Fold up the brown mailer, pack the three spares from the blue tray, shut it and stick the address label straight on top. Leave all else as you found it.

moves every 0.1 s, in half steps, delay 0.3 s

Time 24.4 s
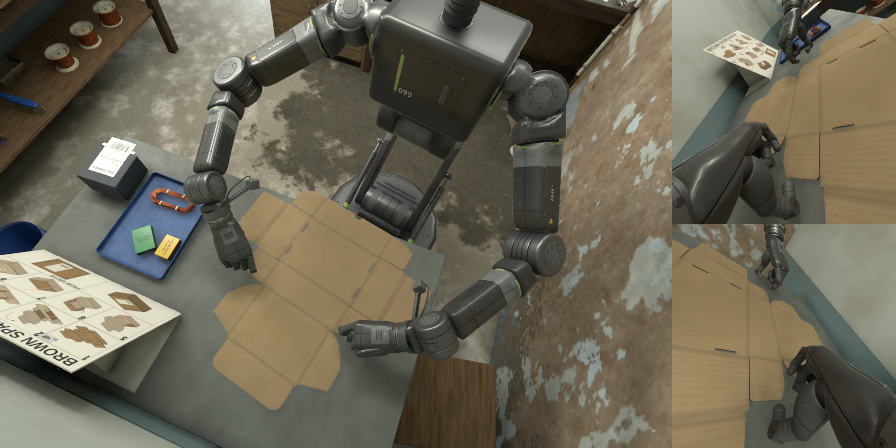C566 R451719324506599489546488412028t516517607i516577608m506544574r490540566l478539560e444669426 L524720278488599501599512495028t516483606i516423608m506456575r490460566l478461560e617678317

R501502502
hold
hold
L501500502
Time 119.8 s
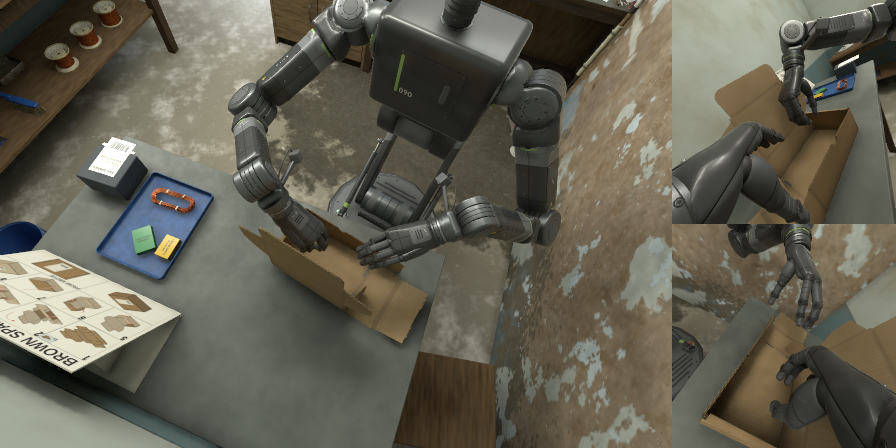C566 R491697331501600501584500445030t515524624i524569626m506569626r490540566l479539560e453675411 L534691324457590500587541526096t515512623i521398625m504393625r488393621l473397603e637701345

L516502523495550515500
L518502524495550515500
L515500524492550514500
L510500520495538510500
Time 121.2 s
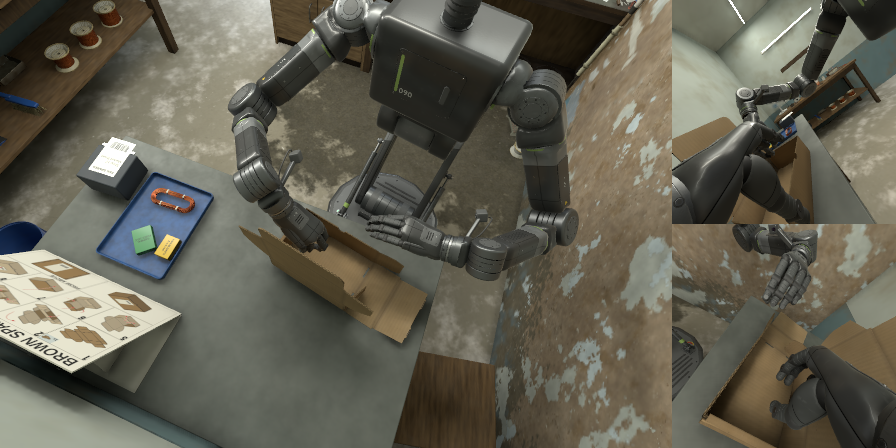C566 R491697331501600501584500445030t515524624i524569626m506569626r490540566l479539560e453675411 L540692333448582524574558466096t515513623i521398625m504394625r488393621l473397603e645696343

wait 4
Li501496499r500510502l500502501
Li502496499m501500500r500538496l500517506
Li503497499m502500500r502562470l505551497
Lr502551450l507561470
Li501499500r503525452l505541452
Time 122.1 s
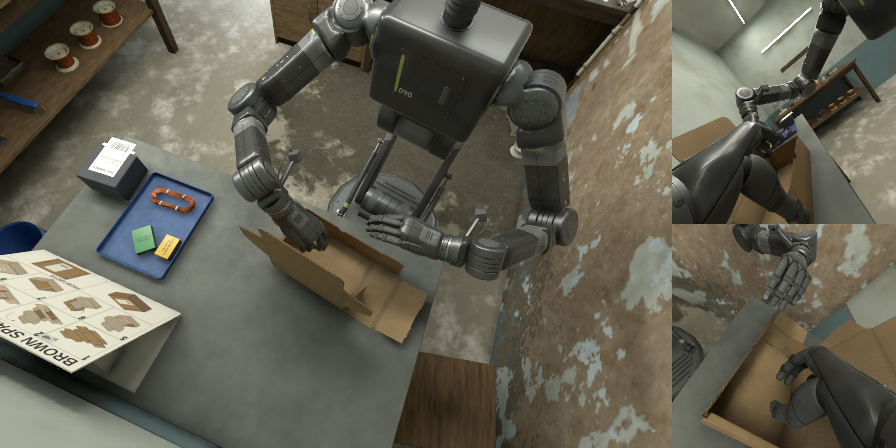C566 R491697331501600501584500445030t515524624i524569626m506569626r490540566l479539560e453675412 L540692334448582524574558466096t515513623i521397625m504394625r488399623l473399604e645697343

Ll502512462
Lr500501491l500500486
Lr500500498l501500498
Lr500500499l501500498
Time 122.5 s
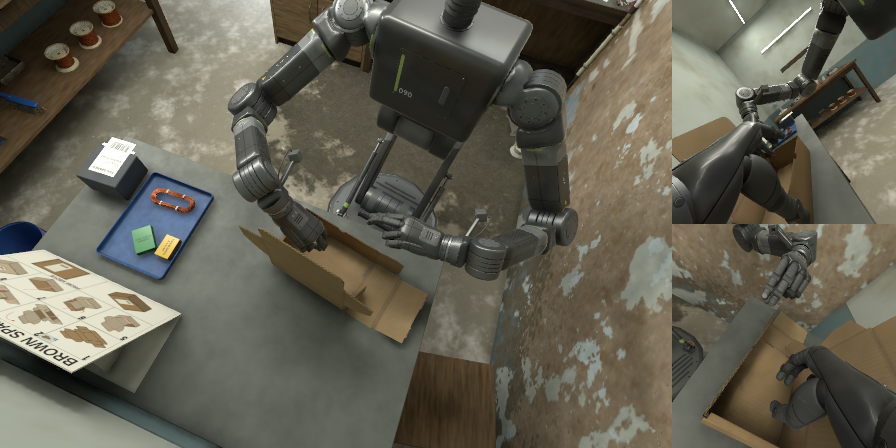C566 R491697331501600501584500445030t515524624i524569626m506569626r490540566l479539560e453675412 L540692334448582524574558466096t515513623i524394624m506394625r490459571l479463569e645697343

Ll501500498
hold
Ll500499499
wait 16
R501524502 L500512500500502500500t500495501i500502500m500501500
R499552503500502500500 L499526498t500492502i500505501m500505500
R499570503 L499536498500502500500i500504500
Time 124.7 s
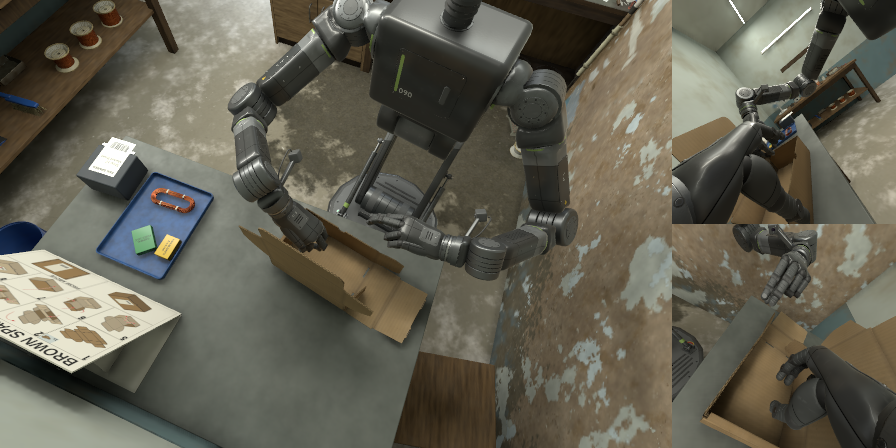C566 R491697331501600501584500445030t515524624i524569626m506569626r490540566l479539560e453675412 L540692334448582524574558466096t515512623i524395625m506394625r490460566l479461560e645697343

R498568501500502500500 L498536497500502500500i500500499m500505500
R498564501500502500500 L499534498m500504500
R499554503 L499530498499502498500
R499544503498502501500 L499528498499502498500i501493498m501500500
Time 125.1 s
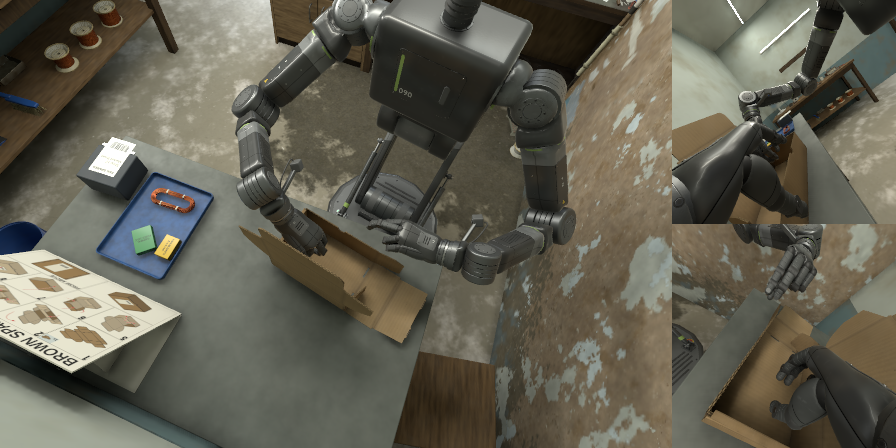C566 R491708331501600502583500444030t515524624i524569626m506569626r490540566l479539560e454679414 L539698333448582525574558465089t515505625i523404627m506398625r490460566l479461560e644698344

R501536502 L499522498t500494501i500495499m500503500r500500499l500500499
R500530500 L500518500t499500500i501494498m500501500l500501500
R501528502 L500514500t500501499i500499499l500501500
R499524503 L500510500500502500500t500503499i500501499m500499500l500500501
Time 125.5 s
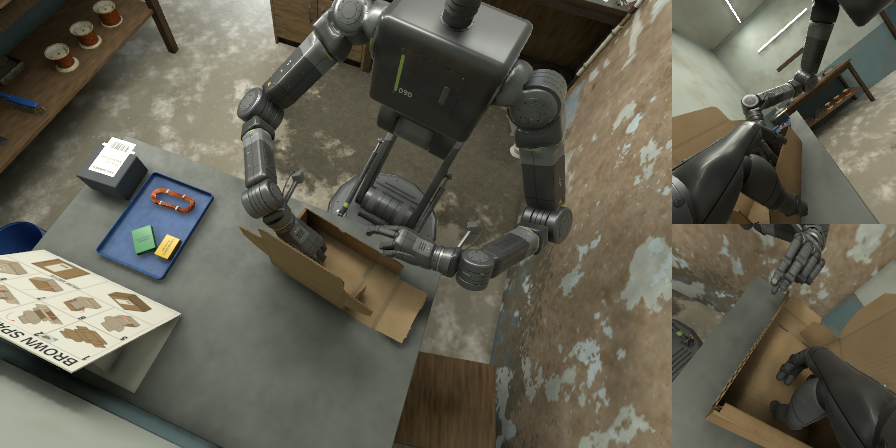C566 R491719331501600501582500443030t515524624i524569626m506569626r490540566l479539560e457684416 L539704332449582526574557464088t515504625i523403627m506401625r490460566l479461560e644699346

Ri500501500 Lt500495500i500501500m500502500l500499500
Rt499501500m500501500 L497500499500500500500t500501500i500501500m500499500r500500501
hold
hold
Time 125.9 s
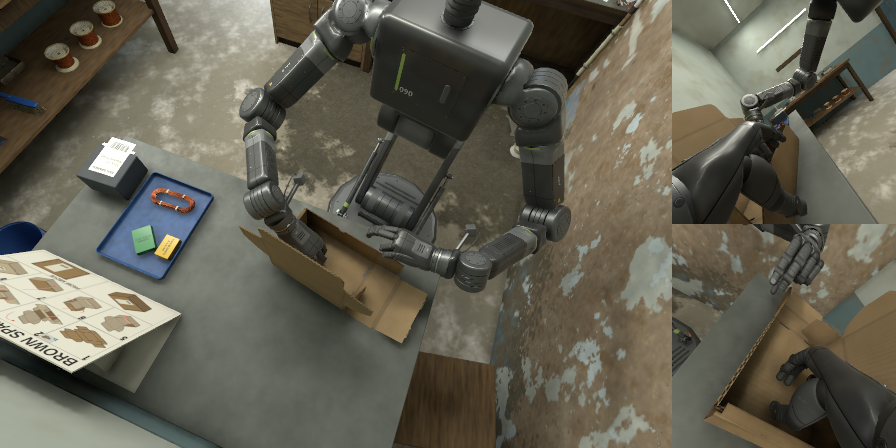C566 R491721331501600500582500443030t516524624i524568625m506569625r490540566l479539560e457685416 L539707332449582526573558463088t515504624i523401626m506402625r490460566l479461560e643700347

L494498464
L488498432t500497500i500502500m500502500
Rt498502501i500502500 L475498421t500496501i500501500r500500499
L461500433500498500500t500487502i500505501m500506500r500500497l500500498
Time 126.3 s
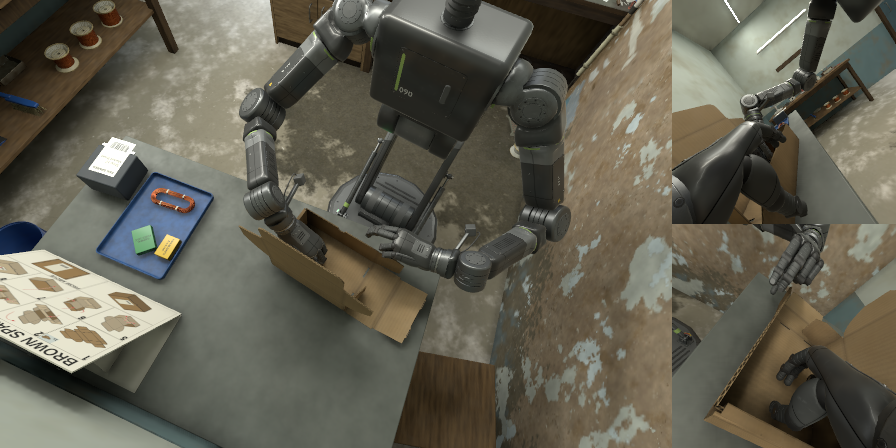C566 R491721331501600501582500443030t516524624i524569625m506569625r490540566l479539560e457685416 L539707332449582526573558464088t515505624i523402626m506402625r490460566l478461560e643700347

Rm500501501 L446500451t500477501i500511501m500512500l501500497
Ri500500501 L438502465500496500500t500475499i499512501m500512499r500500497
R499524503501500497500i500499500 L433508487501496502500t500473497i499512500m500512499r500500497l501499497
L434514503502496503500t499489499i500504500m500503500r500500497
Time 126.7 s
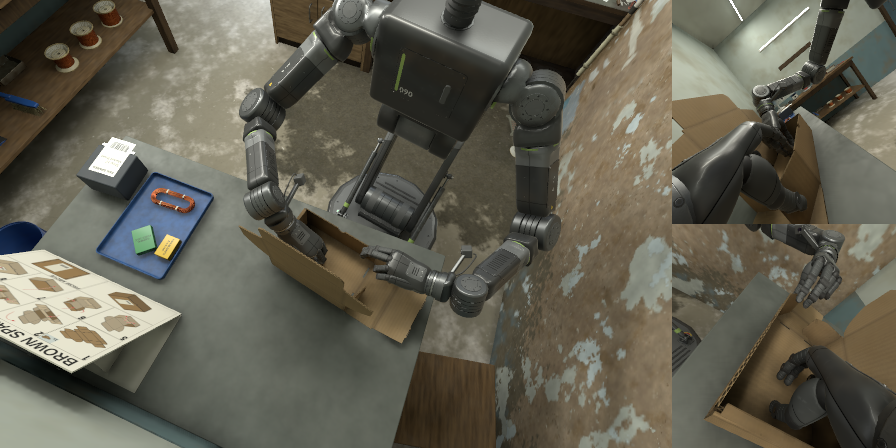C566 R491721331500600501582500443030t516524625i524570625m506569625r490540566l479539560e457685416 L534707318448582526573558464076t517497626i523406626m506406625r490460565l478461558e634699340

Rt497502500 L440516525501498506500t498514499i501499499m500499501r500499503l500501503
L449518539501500506500i501500499m500500501l500501504
Rm500502500 L465518550501502506500t499521498i501498499m500498500
Rt497502499 L480516550503504505500t500513498m500499500r500500502
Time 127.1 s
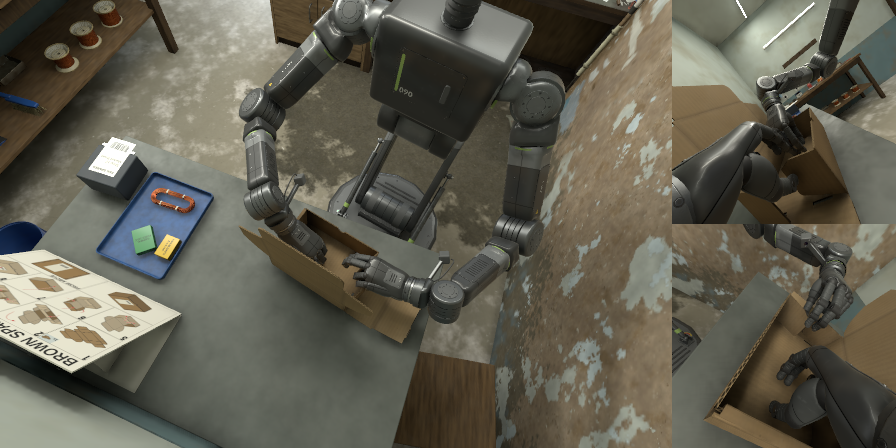C566 R491720331500600501582501443030t516524625i524569625m506569625r490540566l479539560e457685416 L521709316447580526573559466041t516473625i523418627m506418625r490460561l479460555e623700337

L492512545502504503500
L497506537501504502500
Rm500501501 L501500528t501500501
Rt498501500 L503500520500502500500t502498501
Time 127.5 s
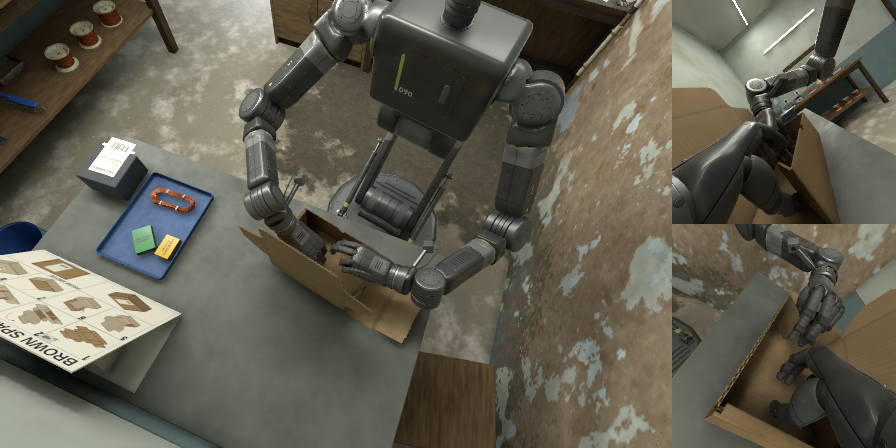C566 R491721331500600501582501443030t516524624i524569625m506570625r490540566l479539560e457685416 L514712326444578528570563466067t514497623i524416626m506416625r490459566l479461559e619704342

Rt499505499i500498500m500499500r500500499l500501499 L502500511500502500500t502496501
Rt500510498i500497499m500497499r500500497l501500497 L498500501t502495501
Rt500511498i499496499m500496499l501501497 L497492476500496500500t501495500
Rt500512498r500500497 L495482451499494498500t501495500
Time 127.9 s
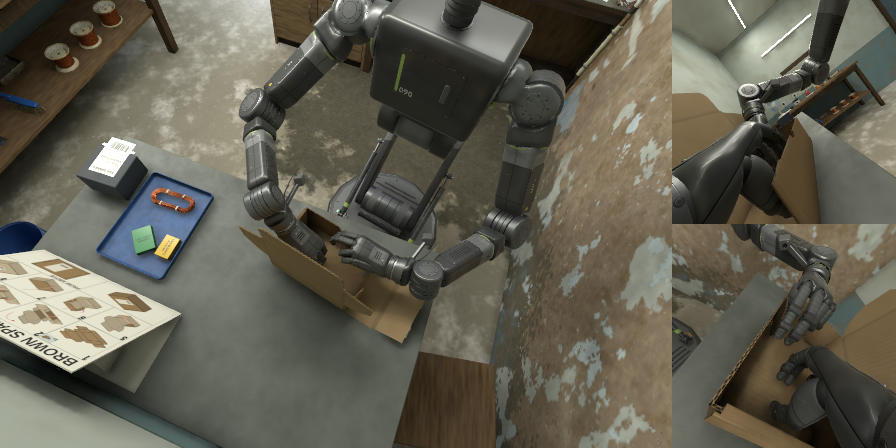C566 R491721331501600501582500443030t516524624i524569625m506569625r490540566l479539560e457685416 L515713331444578529569563464068t514498624i524415626m506416625r490459566l479461559e620706345

Rr500500497l501500497 L505470436498492497500t501495500
Rt500509499l500500498 L517464440496492498500t501500501i500497500m500496500
Rt499506499i500499500r500500497l500500498 L528466447485494507500t500506501i500493500m500493500
Rt499505500i500500501m500501501r500500497l500500498 L536474452475498516500
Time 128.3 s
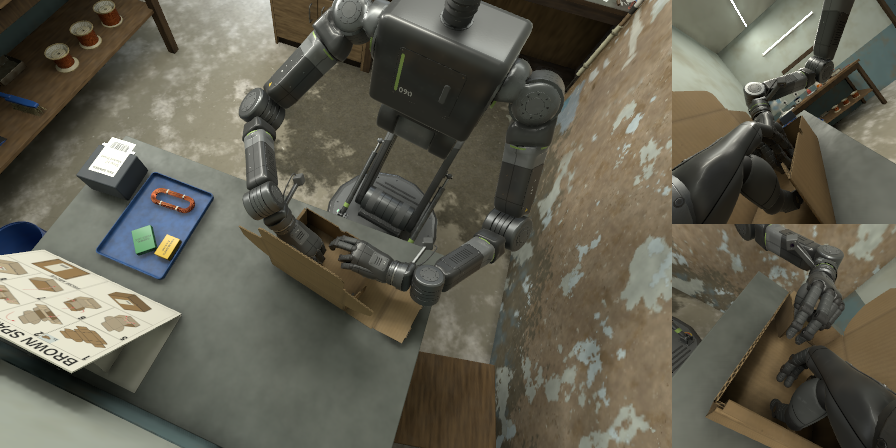C566 R490721331500600501582501443024t516526623i523566624m506565624r490540562l479540557e457685416 L514710325444578528570562465062t515492624i524415626m506416625r490459566l479461559e619705342

Rt499503500i501501501r500501498l500501498 L539490452476500518500t499504500
R504522502t499502500i501502501m500502501l500501499 L536502447482500513500
Rt499502500r499501501l500501501 L511508446
Rt499501500i500504500r499501503l500500502 L484508456
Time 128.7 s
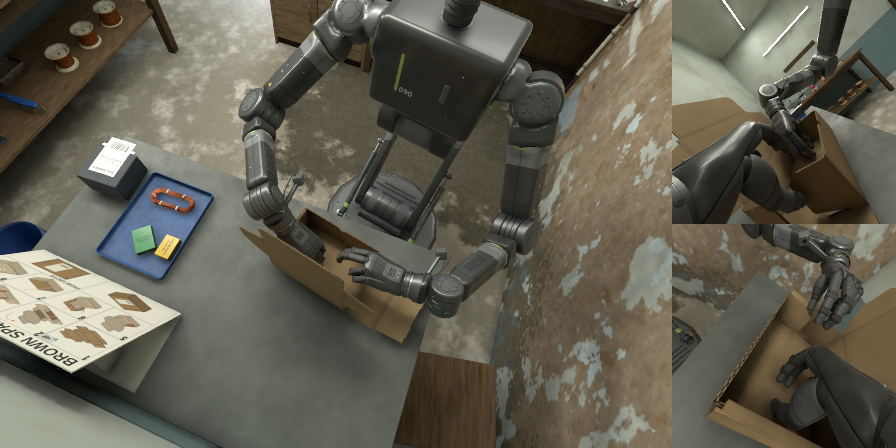C566 R490721331500600501582501443024t516526624i523565624m506565624r491540559l479540554e457684416 L520704314439577517567562460073t515497625i524409626m506409625r490459566l479461559e622702339

Ri500504501m500503501r500500503l500499503 L462504484
Rt499501501r500500503 L455502511
Rr500500502l501499502 L451500523
Rt499500501r500500502 L456496520502500499500
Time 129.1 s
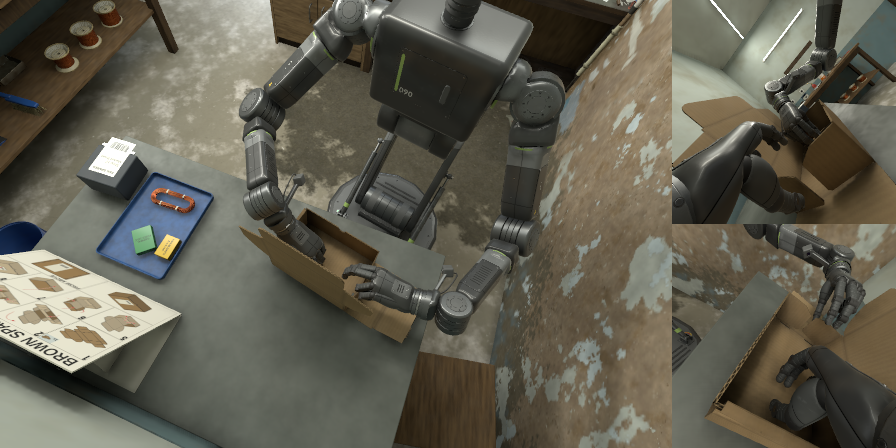C566 R490721331500600501582501443025t516525624i523566624m506566624r490541560l478541555e457685416 L521706305435575513564563457074t515497625i524409626m506409625r490459566l479461559e621700337

Rt499500500l500500502 L496480500515496490500
Rr500500502l500500501 L545464477529494482500
Rl500500501 L580458462528494485500
L592464459518498496500
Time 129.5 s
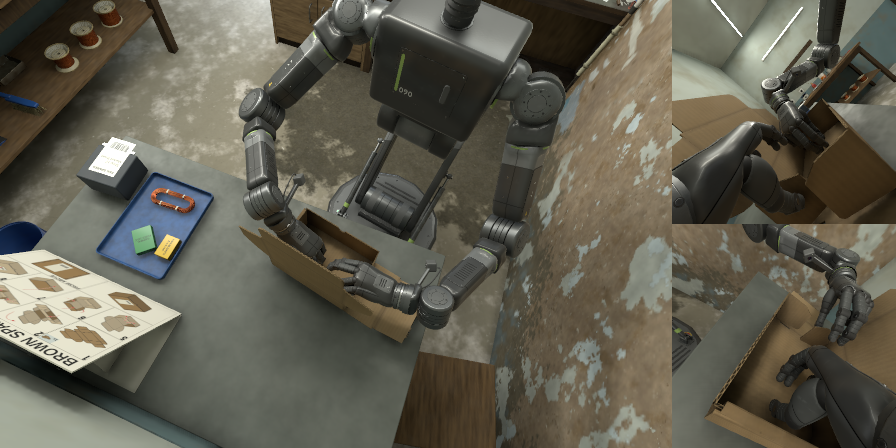C566 R490721331500600501582500443026t516525624i523566625m506567625r490541563l479539557e457685416 L512705309436576514565563458074t515498625i524409626m506409625r490459566l479461559e615701337

L597474459511500503500
L598478458506500506500
L599484455504500507500
L597494451503500508500e547480497
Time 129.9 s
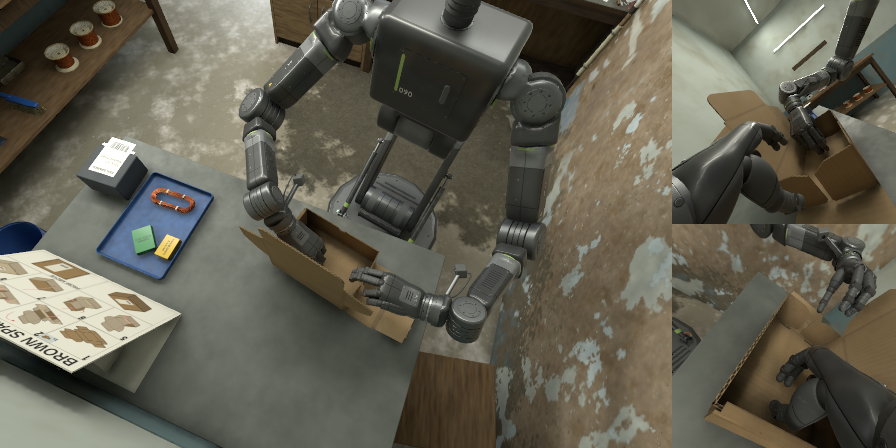C566 R491721331500600501582500443027t516525624i523566625m506567625r490541565l479539558e457685416 L529698302441577524571564470074t515498625i524409626m506409625r490459566l479461559e623696333

L580520450
L559548451
L532564468
L511562484
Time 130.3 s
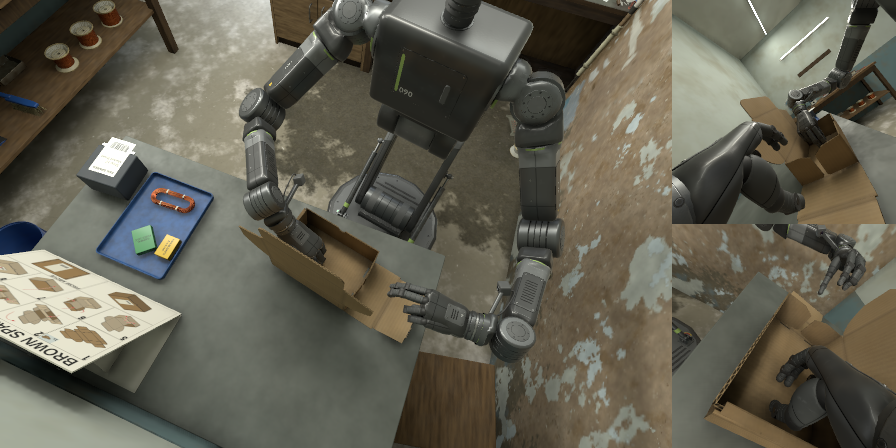C566 R491721331500600501582500443027t516525624i523566625m506567625r490541565l479539558e457685416 L549695293437573526568568472074t515498625i524409626m506409625r490459566l479461559e633693333

L501542494
hold
hold
hold
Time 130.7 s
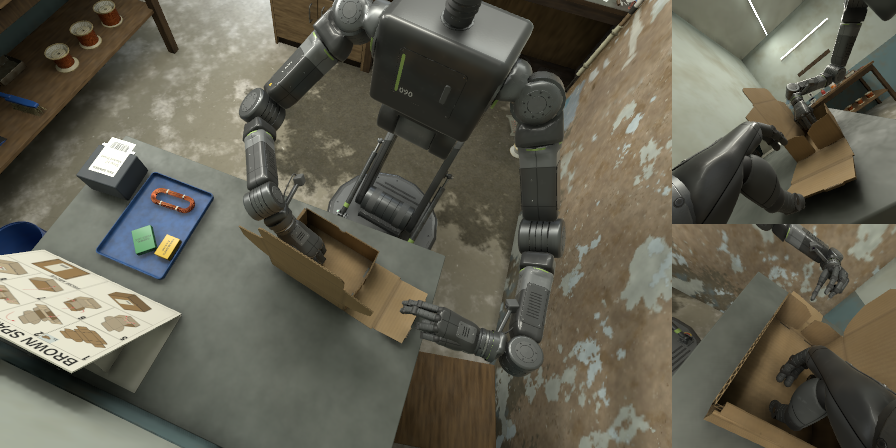C566 R491721331500600501582500443027t516524624i523566625m506567625r490541565l479539558e457685416 L555707287437573526567568472074t515498625i524409626m506409625r490459566l479461559e633693332

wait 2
L496498498
hold
L496500498
hold
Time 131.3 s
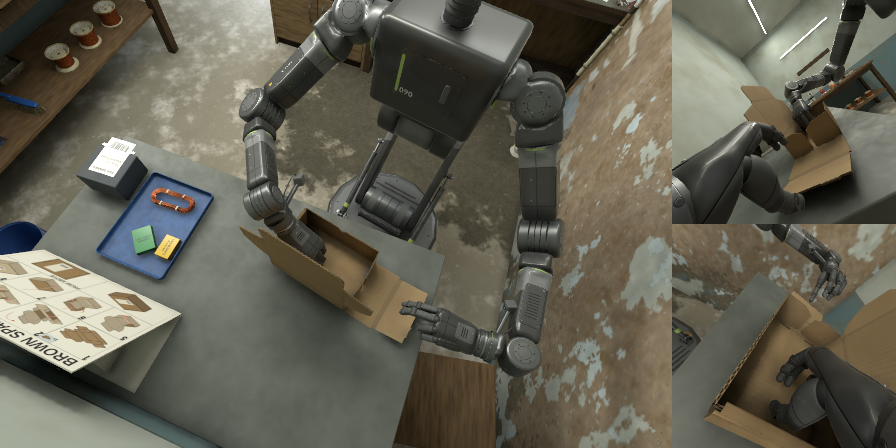C566 R491721331500600501582500443027t516524624i523566625m506567625r490541565l479539558e457685416 L555708287437573526568568472074t515498625i524409626m506409625r490459566l479461559e633693332

hold
hold
L498524501
L497544502
L479538515
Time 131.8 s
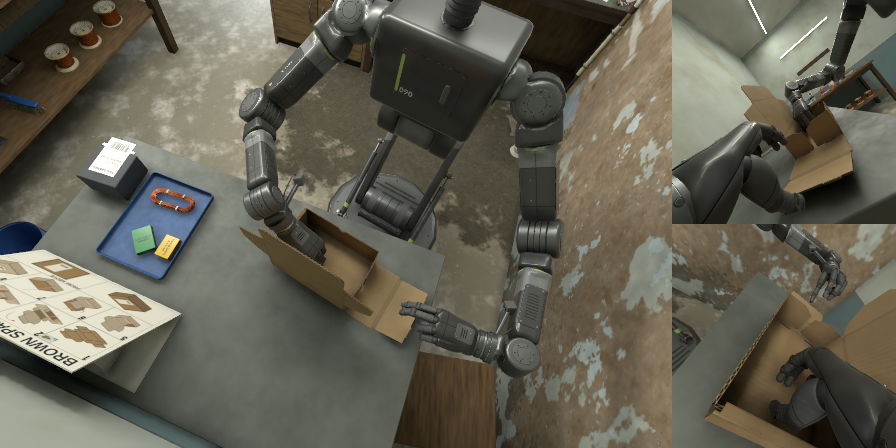C566 R491721331500600501582500443027t516524624i523566625m506567625r490541565l479539558e457685416 L555708286437573526568568472074t515498625i524409626m506409625r490459566l479461559e632693332

L463514523
L459502525
L468492520
L472462515t501502500
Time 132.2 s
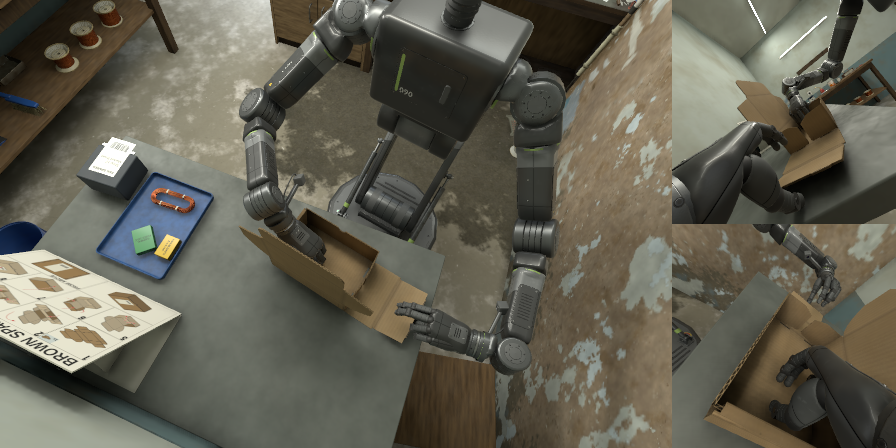C566 R491721331500600501582500443027t516524624i523566625m506567625r490541565l479539558e457685416 L552714288437573526568568472073t515496625i524409626m506409625r490459566l479461559e631695333

L472430515501500502500
L462410522e504488488
L451410531t500500499
L437420539
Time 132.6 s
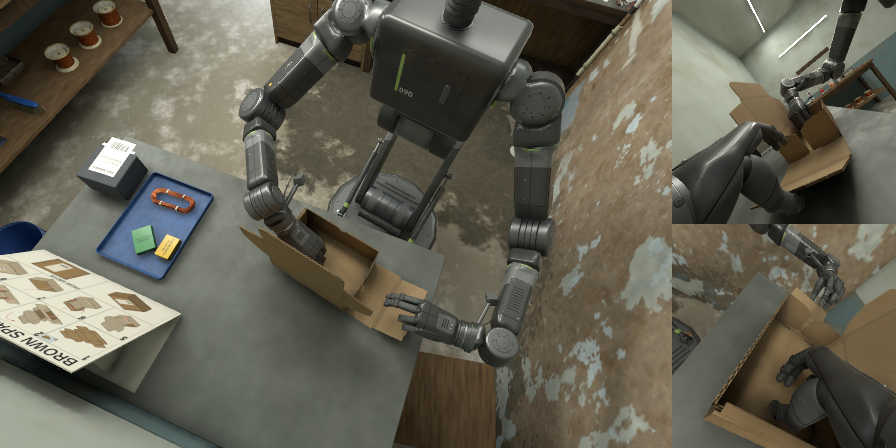C566 R491721331500600501582500443027t516524624i523566625m506567625r490541565l479539558e457685416 L546709292437573526568568472075t515498625i524409626m506409625r490459566l479461559e630697335

L427434545
L418450551t501497500
L413466554
L417484552
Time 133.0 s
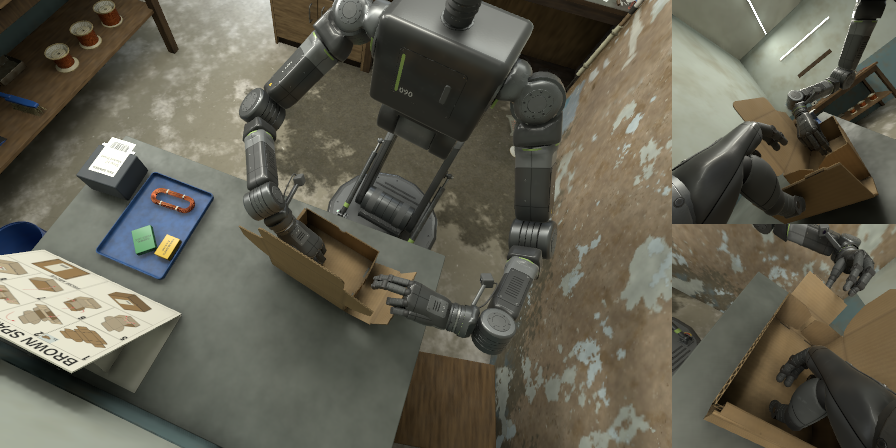C566 R491721331500600501582500443027t516524624i523566625m506567625r490541565l479539558e457685416 L536692299437573526568568472077t515500624i524409626m506409625r490459566l479461559e629695332

L434498541t500497501i500502500m500503500
L485510507t500498501i500507500m500505500
L540516473i500504500m500505500
L575522451i500504500m500505500
